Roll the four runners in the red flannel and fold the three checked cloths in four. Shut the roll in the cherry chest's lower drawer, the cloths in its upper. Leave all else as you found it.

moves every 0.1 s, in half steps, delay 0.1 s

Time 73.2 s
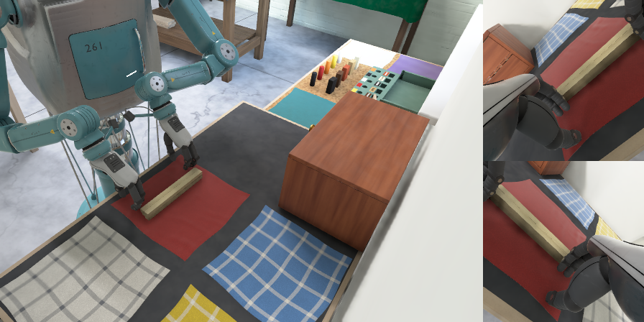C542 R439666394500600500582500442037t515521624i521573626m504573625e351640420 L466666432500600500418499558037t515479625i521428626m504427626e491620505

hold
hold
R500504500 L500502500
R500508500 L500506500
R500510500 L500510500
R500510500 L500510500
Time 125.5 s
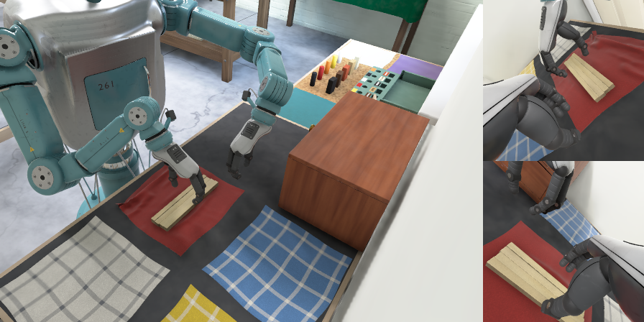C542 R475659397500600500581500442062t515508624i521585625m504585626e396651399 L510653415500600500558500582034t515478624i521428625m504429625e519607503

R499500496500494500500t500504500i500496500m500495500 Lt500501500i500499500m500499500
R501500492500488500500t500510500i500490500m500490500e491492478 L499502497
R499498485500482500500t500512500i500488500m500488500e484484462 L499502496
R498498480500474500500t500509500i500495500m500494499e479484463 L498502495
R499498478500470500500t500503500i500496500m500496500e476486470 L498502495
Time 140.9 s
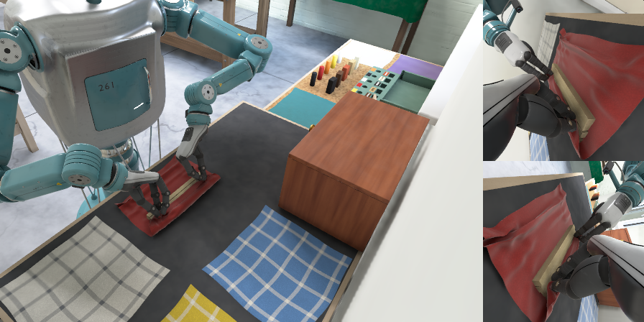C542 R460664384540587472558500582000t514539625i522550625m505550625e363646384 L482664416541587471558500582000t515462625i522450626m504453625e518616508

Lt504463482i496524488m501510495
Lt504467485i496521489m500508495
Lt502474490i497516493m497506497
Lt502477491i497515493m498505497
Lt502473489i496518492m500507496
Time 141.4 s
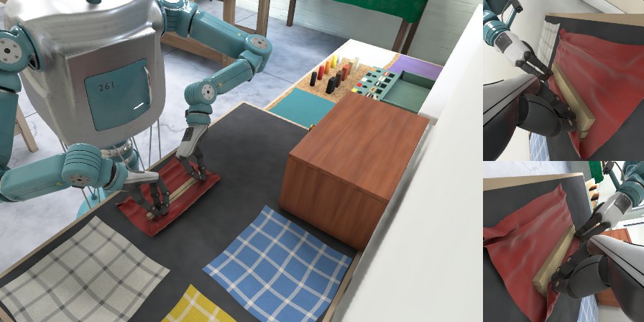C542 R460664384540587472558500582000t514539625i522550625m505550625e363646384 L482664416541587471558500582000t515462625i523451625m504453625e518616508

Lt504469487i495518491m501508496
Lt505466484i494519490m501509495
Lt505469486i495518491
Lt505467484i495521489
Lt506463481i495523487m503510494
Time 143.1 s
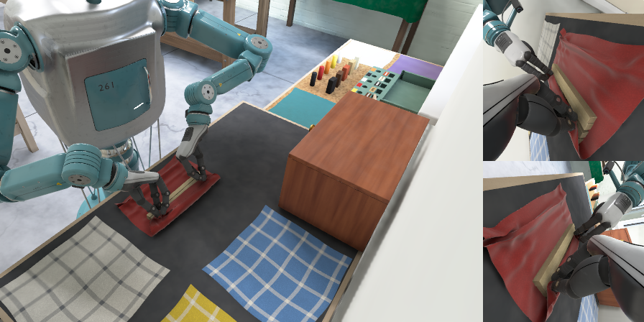C542 R460664384540587472558500582000t514539625i522550625m505550625e363646384 L482664416541587471558500582000t514460625i525454624m504451626e518616508

Ri499486494 Lt505477491i496514494m502508496
Rt504520492i502485494m500494497 Lt505480492i497512494m503507496
Rt504521492m500493497
hold
Rt503523491i496486494
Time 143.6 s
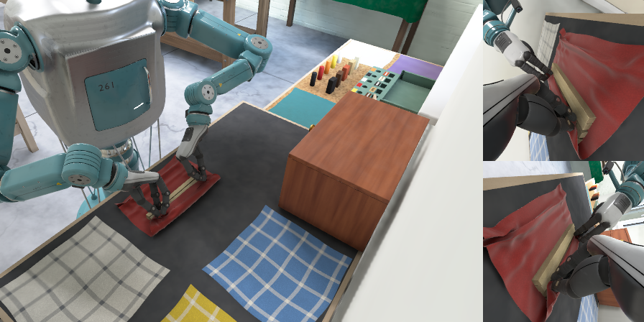C542 R460664384540587472558500582000t515540625i524549625m505549625e363646383 L482664416541587471558500582000t513460625i524453624m504451626e518616508

Rt503527488i495484492m500492496
Ri496482492m500491496
Rt504520492i499486494m500494497
hold
Rm501494497
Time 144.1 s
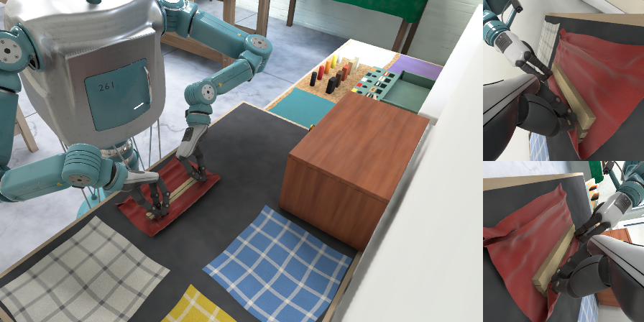C542 R460664384540587472558500582000t513539625i522548625m504549625e363646384 L482664416541587471558500582000t513460625i524454624m504451626e518616508

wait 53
Rt503519493i498489495m500496497 Lt504482493i496509496m500506496
R499500497t502507497i499502500m500505500 L501500503t503494497i497499500m500496499
R497500497t502491499i500514501m500515500 L503500503t502509499i498485501m500485500
R497500497t501484500i499515500m500518500 L501500503t503515500i499478501m500481500
R496500501t501483500i501517499m500515500 L498500506t504517500i499479499m500484499
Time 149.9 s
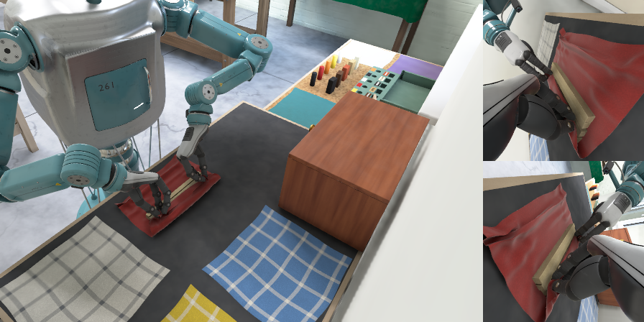C542 R459664384540587472558500582005t515537624i522556626m504558625e363646383 L483664417541587471558500582004t514464624i521447625m504441626e519616508

R493500502t500491500i499514499 L495500507t501510500i499482498m500493499
R489500502t500497500i499506500 L495500509t500503500i499490499
R488500504 L492500510i500499501
R488500504 L492500510i501504501
R488498504i500499500 L492498510
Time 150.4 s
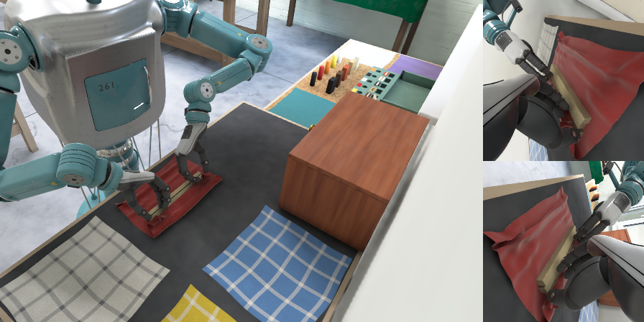C542 R457664385540587472558500582031t515524624i521570625m504570625e361646383 L481664419541587471558500582032t515476624i521427625m504431625e519616510

R488500504 L492498510
R488500504 L492500510
R488500504 L492500510
R489500502 L492500510
R489500502 L492500510
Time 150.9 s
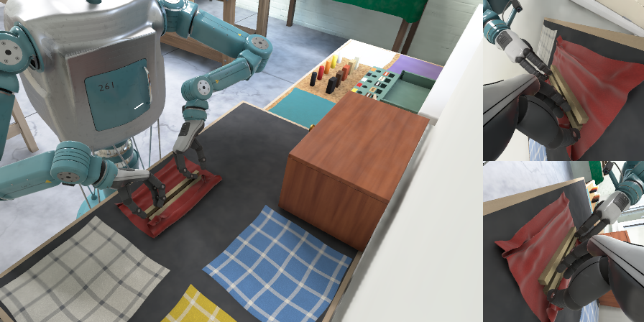C542 R454664386540587472558500582030t515524624i521570625m504570625e357645384 L479664422541587471558500582031t515476624i522430625m504431625e519617511

R488498504 L492498510
R487494506 L490494511
R487488506 L488488511
R487484508 L488484509
R487480508 L488480509
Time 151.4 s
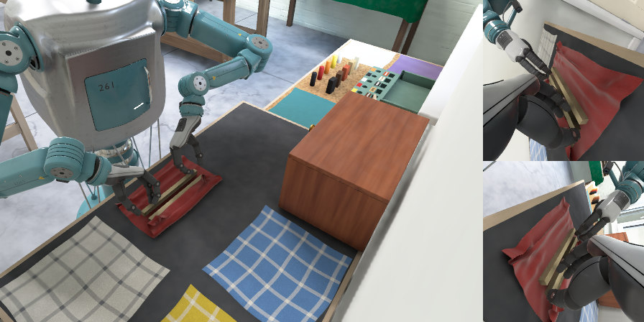C542 R450662387540587471558500582030t515524624i521570625m504570625e354645384 L477662424541587471558500582031t515476624i522430625m504431625e519617512

R487480508 L488478509
R487482508 L488480509
R492488506 L494488506
hold
L500500500
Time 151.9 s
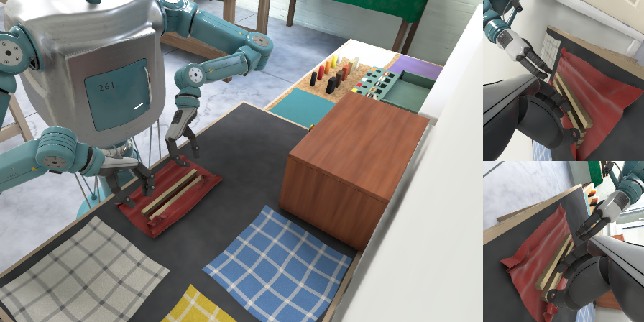C542 R447658389540587471558500582030t515524624i521570625m504570625e352643383 L474658426541587471558500582031t515476624i522430625m504431625e519615511

hold
hold
R500500500503500503500 L500502500503500503500
R498502499506500508500 L497502501506500508500
R497504501510500514500 L497504501511500517500
R497506503514500520500 L497506503515500522500
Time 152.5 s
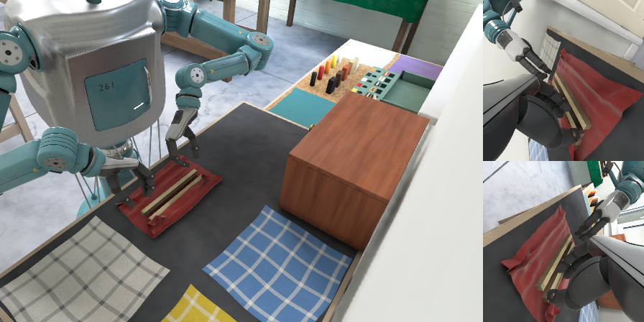C542 R447658389536589474558500582030t515524624i521570625m504570625e353642382 L474658427537589474558500582031t515476624i522430625m504431625e519615511

R496508505517500525500 L495506502517500525500
R494508504519500526500 L494508504517500525500
R495508502519500526500 L494508504519500526500
R495508502519500526500 L494508504519500526500e501490498
R497508503517500525500 L497508503519500526500e501492498
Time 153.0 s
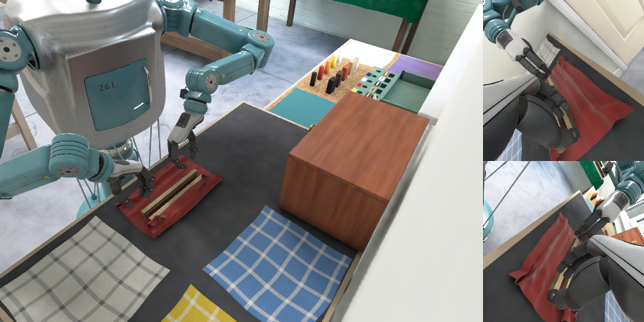C542 R445661390515598489558500582030t515524624i521570625m504570625e361641379 L471661428516598489558499582031t515476624i522430625m504431625e520613511

R497510503515500522500 L497510503517500525500e499500497
R497516503511500517500 L497516503510500519500
R497520501506500508500 L497520501505500510500
R500520500503500503500 L498522499
R503522499 L501520498
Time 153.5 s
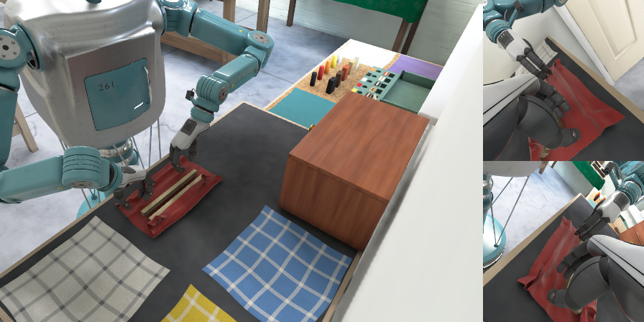C542 R444665392501600500558500582030t515524624i521570625m504570625e366640379 L470665429500600500558500582031t515476624i522430625m504431625e520614511

R505516498 L505514498
R506508496 L508508496
R509502493 L508504494
R512500491 L509502493
R512500491 L512500491
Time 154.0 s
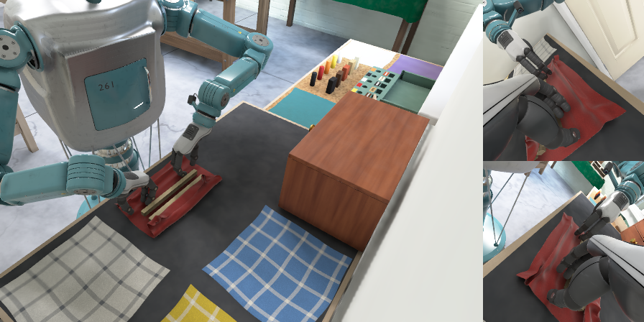C542 R445667390501600500558499582030t515524624i521570625m504570625e367641380 L472668428500600500558500582031t515476624i522430625m504431625e519615511

R511500493 L512498491
R511500493 L512500491
R511500493 L511500493
R511500493 L511500493
R511500493 L511500493
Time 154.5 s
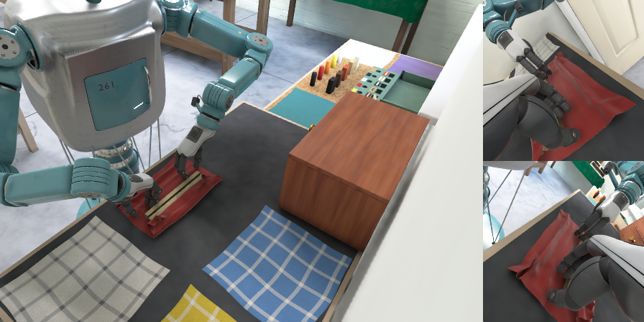C542 R448667388501600500558499582030t515524624i521570625m504570625e371641379 L475668426500600500558500582031t515476624i522430625m504431625e519615510

R508500494 L508500494
R504500495 L506500496
hold
hold
hold
R500494500500504500500t500494500i500506500m500506500 L497494501500496500500t500506500i500494500m500493500
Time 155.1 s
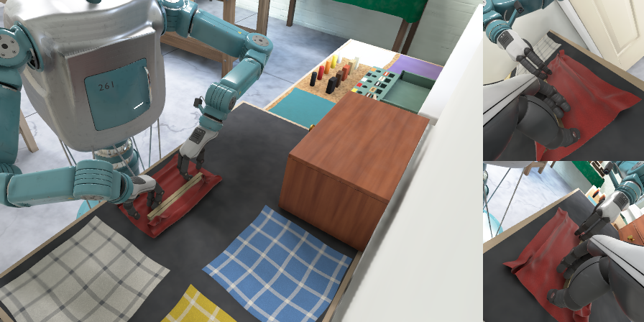C542 R450667387501600500558499582030t515524624i521570625m504570625e372640379 L476668425500600500558500582030t515476624i522430625m504431625e519615510

R497488501500506500500t500491500i500509500m500509500 L497488501500492500500t500509500i500491500m500491500
R495478502500512500500 L497478503500488500500
R495470502500518500500 L497470503500484500500t500504500
R496468501500522500500 L497468503500480500500
R496472501500522500500 L497472501502476501500
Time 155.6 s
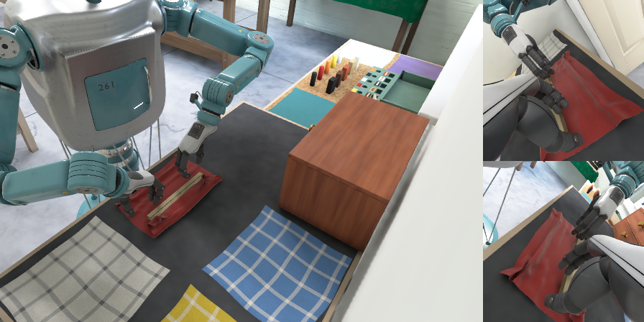C542 R449663388501600500565500576047t515516624i521578625m504578625e370639378 L476663425500600500551500586047t515484624i522422625m504422625e520613510

R499482497499526502500 L499482497502472501500
R505490493501530503500 L502490494502470501500
R507496492501532504500 L505496491504468501500e500494489
R507498492501532504500 L506498489504468501500
R507500492499532502500 L506500489504468499500
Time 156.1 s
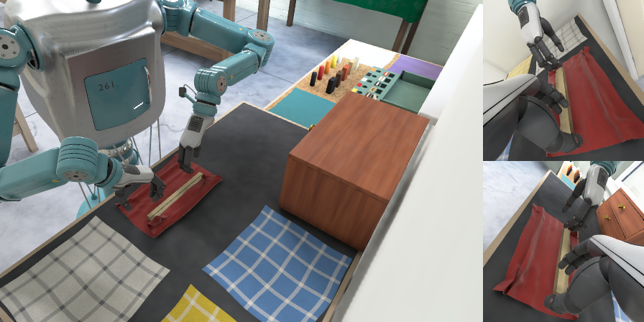C542 R449659387499600500582501558048t515515624i521579625m504579625e368639378 L476659425499600502527499596048t515485624i522421625m504422625e520612510

R507500492499534502500 L507500492504468499500
R507500492499534504500 L507500492504468501500
R507500492501532504500 L507500492502466501500
R507500492501532504500 L508500490502466501500
R507500492499532504500 L506498489504468501500
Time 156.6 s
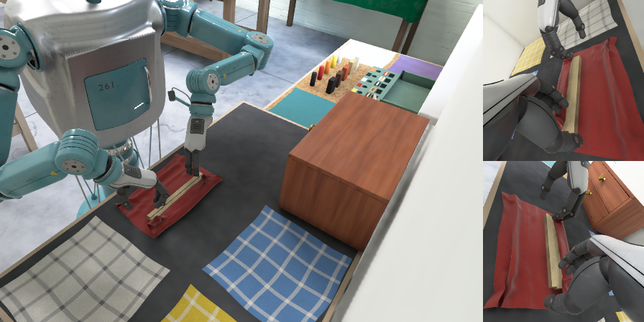C542 R451659384495600501595504530048t515515624i521579625m504579625e367640378 L478659422497600505497495600048t515485624i522421625m504422625e519613506

R507500492499532502500 L505500491504468499500
R507498492499532502500 L505500491504468499500
R507498492501534504500 L507500492504468501500
R507500492499534504500 L508500490502468501500
R507500492499532504500 L507500492503466499500e490496473
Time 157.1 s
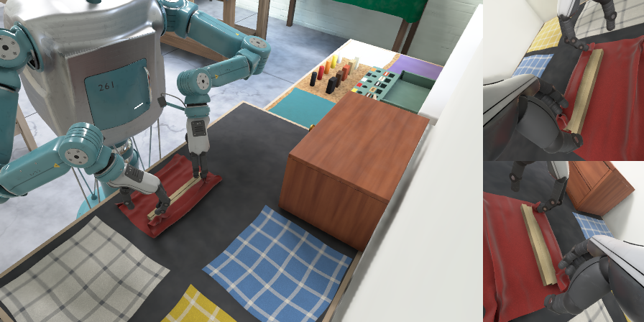C542 R453658382492600503600508500048t515515624i521579625m504579625e368641379 L479658420495600507467492594048t515485624i522421625m504422625e516614500

R507500492499532504500 L505500491504466499500
R508500490499532502500 L505500491504468501500
R507500492501532503500 L508500490504468501500
R507500492501534504500 L507498492504468499500
R507500492499534504500 L507498492504468499500
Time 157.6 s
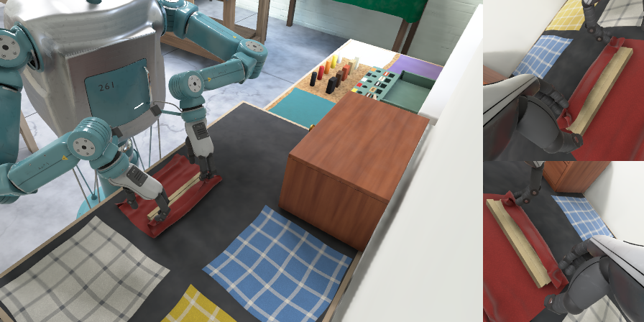C542 R454658380491599505595510470048t515515624i521579625m504579625e372642380 L481659418492599508440489579048t515485624i522421625m504422625e513614493

R507498492499532504500 L507500492502468501500
R507498492499528504500 L505500491502470501500
R505500493499522502500 L505500493502476501500
R503500497499516502500 L502500494502486501500
R503500499 L501500498503494499500
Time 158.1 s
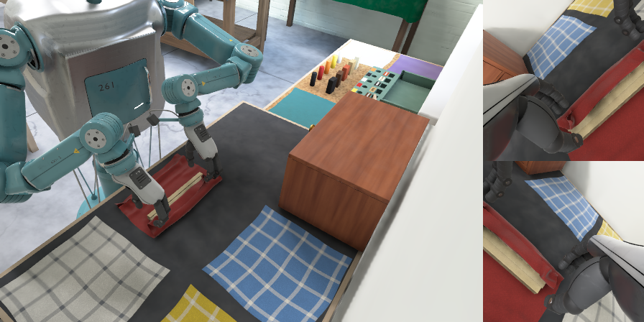C542 R456658378489599508583513446048t515515624i521579625m504579625e378643381 L482658415489599508421486560048t515485624i522421625m504422625e509615487

hold
L502500501500500500500
hold
hold
R498502499 L500504500
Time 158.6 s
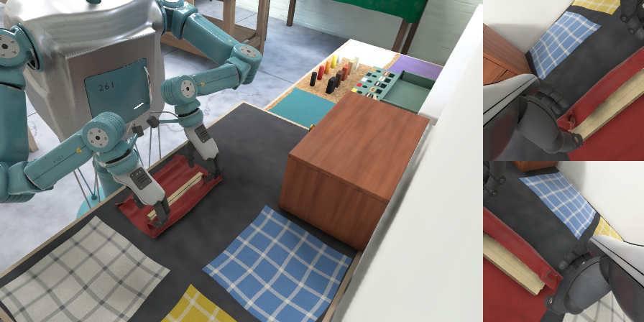C542 R456658378489599508581513443048t515515624i521579625m504579625e379643382 L483658415489599508419486557048t515485624i522421625m504422625e509615486

R498506499 L501506498
R500508500 L503508499
R502512501 L504510499
R500514500 L506514500
R500514500 L504514499
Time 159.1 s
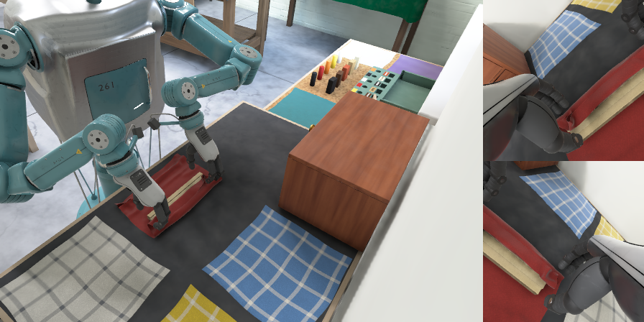C542 R456660378489599508581513443048t515515624i521579625m504579625e378643382 L483660415489599508419486557048t515485624i522421625m504422625e509616487

R501514498502500501500 L504514499e501500503
R500514500 L504512499
R500510500 L505508498498498499500
R500506500 L503506499
L500504500500500500500
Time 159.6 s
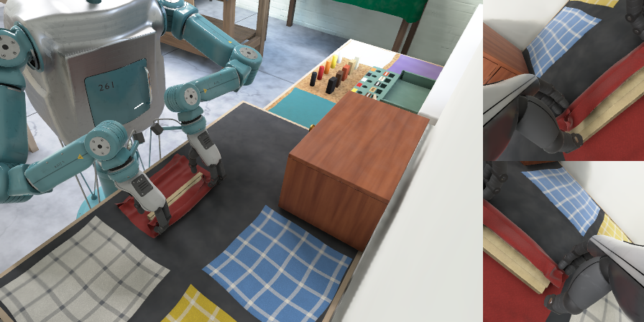C542 R456663378489599509581514443048t515515624i521579625m504579625e377644383 L485663415489599508419486557048t515485624i522421625m504422625e509616488

L500502500
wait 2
Rt500504500i500497500m500498500 Lt500496500i500502500m500502500
Rt500506500i500495500m500495500 Lt500494500i500504500m500504500
Li500505500m500504500
Rt500504500i500495500m500496500 Lt500496500m500504500
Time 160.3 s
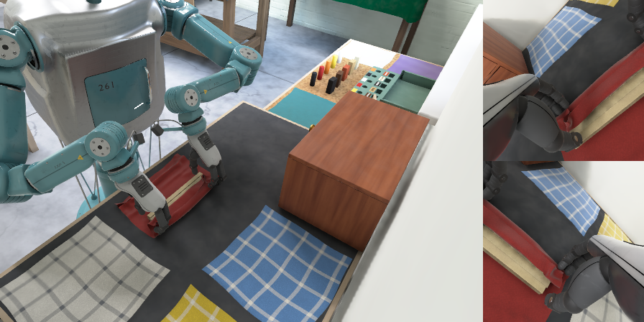C542 R456664378489599509581514443043t515518624i521576625m504576625e377644383 L485664415489599508419486557043t515482624i522423625m504424625e509617488

Rt500504500i500496500m500496500 Lt500496500i500504500m500504500
Ri500496500m500496500 Lt500496500i500504500m500504500
Rt500503500i500496500m500496500 Lt500496500m500504500
Rt500504500i500496500m500496500 Lt500496500i500503500m500504500
Rt500504500i500496500m500496500 Lt500496500i500503500m500504500
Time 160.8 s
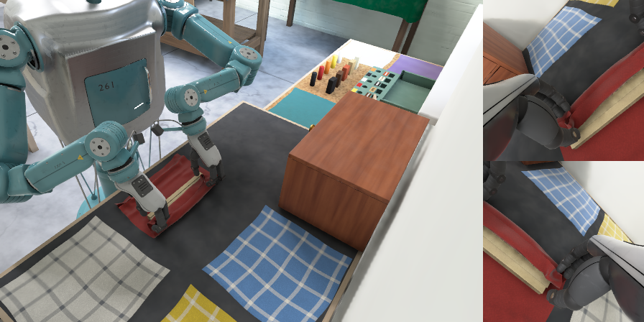C542 R456664378489599509581514443031t515524624i521569625m504570625e377644383 L485664415489599508419486557031t515475624i522430625m504430625e509617488

Rt500504500i500496500m500496500 Lt500496500i500503500m500504500
Rt500504500i500496500m500496500 Lt500496500i500503500m500504500
Rt500504500i500496500m500496500 Lt500496500i500503500m500504500
Rt500504500i500495500m500496500 Lt500496500i500503500m500504500
Rt500504500i500495500m500496500 Lt500496500i500503500m500504500
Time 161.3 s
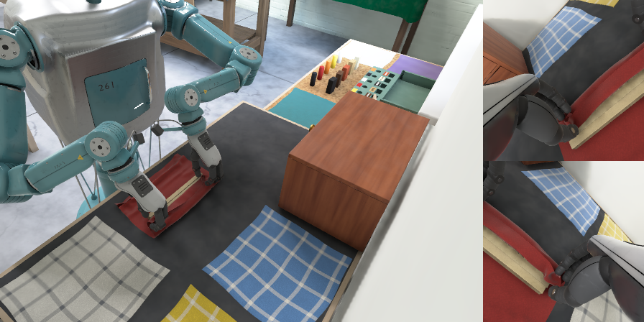C542 R456664378489599509581514443018t515530624i521563625m504563625e377644383 L485664415489599508419486557019t515470624i521434625m504436625e509617488

Rt500504500i500495500m500496500 Lt500496500i500503500m500504500
Rt500504500i500495500m500496500 Lt500496500i500503500m500504500
Rt500504500i500495500m500495500 Lt499496500i500503500m500504500
Rt500504500i500495500m500495500 Lt499496500i500503500m500504500
Rt500504500i500495500m500495500 Lt500495500i500504500m500505500
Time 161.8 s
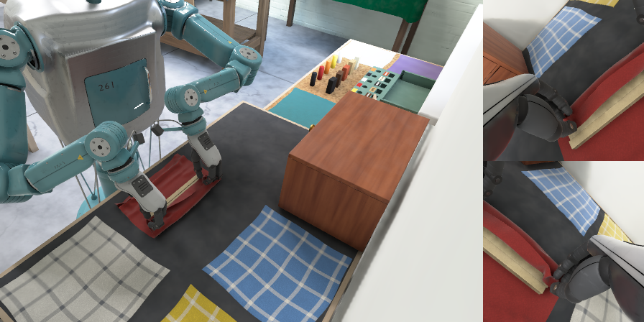C542 R456664378489599509581514443005t516536624i521555626m504557625e377644383 L485664415489599508419486557008t515464625i521439625m504442625e509617488

Rt499505500i500494499m500495500 Lt500495500m500505500
Rt499505500i500494499m500495500 Lt500495500i500504500m500505500
Rt500506500m500495500 Lt500494500i500504500m500505500
Rt500507500m500496500 Li500504501m500505500
Rt501507499 Lt500494499i500505500m500505499
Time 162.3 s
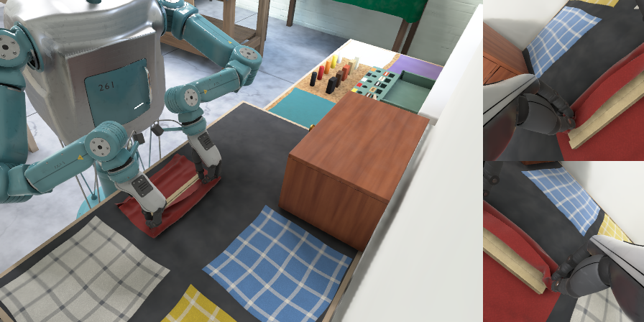C542 R456664378489599509581514443000t514540625i522551626m504549625e377644383 L485664415489599508419486557000t515458625i522444625m504448626e509617488

Rt502512495i498492497m501496498 Lt500498499i499507499
Rt503524491i497484493m501492496 Li499508498
Rt504531486i497479490m501489494 Lt500495499i499506499
Rt504530487 Lt501482495i499508497m501505498
Ri495483492 Lt502472490i499514494m501508496
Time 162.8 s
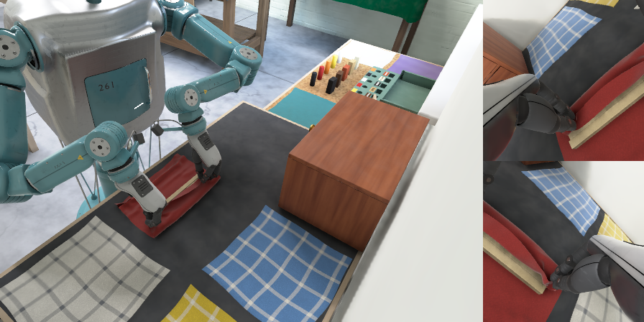C542 R456664378489599509581514443000t514544625i524548625m504547626e377644383 L485664415489599508419486557000t515461626i521448626m503451626e509617488

Ri496481491 Lt504465485i498518491m502511494
Li497518491
L499500502
L497500501
hold
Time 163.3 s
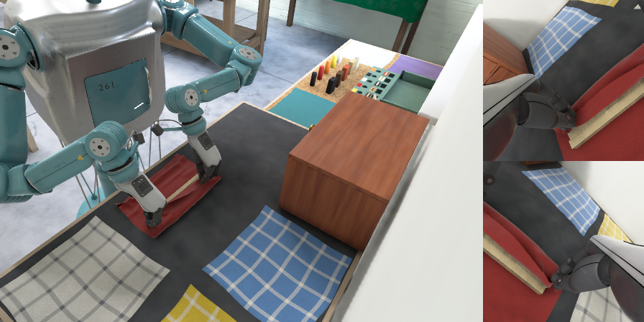C542 R456664378489599509581514443000t513544625i522548625m505548626e377644383 L485664415489599508419486557000t516456625i524446626m503454625e509617488

hold
L499500502
hold
Li495520491
R499502502
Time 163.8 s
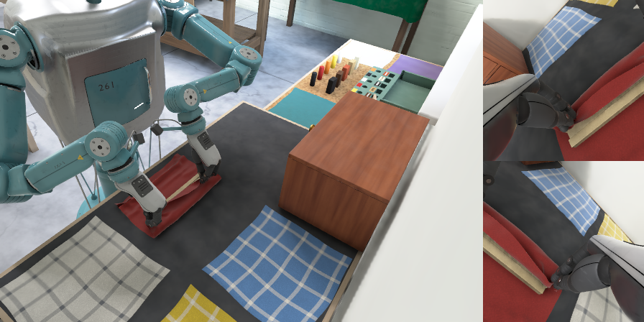C542 R456664378489599509581514443000t513544625i522548625m505548626e377644383 L484664415489599508419486557000t515453624i524447626m504458623e509617488

L497500501
hold
R498500499
hold
L498502499
